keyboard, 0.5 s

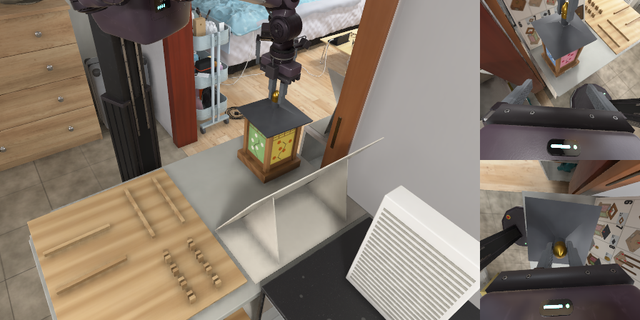R 133 554 895, 0 100 0, 68 0 -73, 26. L 145 547 1109, -3 76 -64, -100 0 5, 110. Base. Camera 814, 3 67 74, 100 -4 0

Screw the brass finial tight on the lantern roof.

R> r1 s1 e25 z12
